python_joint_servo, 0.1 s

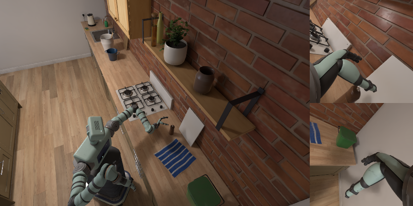R joints 122 75 -62 91 140 -127 91, 457 -239 464, 0 0 -100, 100 0 0, 81, tips 13 -10 103, 18 89 104, 3 90 105. L joints 35 84 -37 117 132 121 -35, 514 513 231, 94 34 0, 34 -94 0, 80, tips 13 6 104, 18 -86 105, 3 -87 105. Torso joints 269. Camera 697 -514 1590, -21 65 -73, 94 34 3
right.servo_j([2.137, 1.315, -1.078, 1.591, 2.449, -2.221, 1.581])
right.gripper.move(0.081)
right.move_thumb(0.013, -0.010, 0.103)
right.move_index(0.018, 0.089, 0.104)
right.move_middle(0.003, 0.090, 0.105)
left.servo_j([0.616, 1.467, -0.646, 2.048, 2.307, 2.108, -0.610])
left.gripper.move(0.080)
left.move_thumb(0.013, 0.006, 0.104)
left.move_index(0.018, -0.086, 0.105)
left.move_middle(0.003, -0.087, 0.105)
torso.move(0.269)

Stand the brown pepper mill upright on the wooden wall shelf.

left.servo_j([0.570, 1.406, -0.685, 2.014, 2.229, 2.101, -0.558])
left.gripper.move(0.079)
left.move_middle(0.003, -0.085, 0.105)
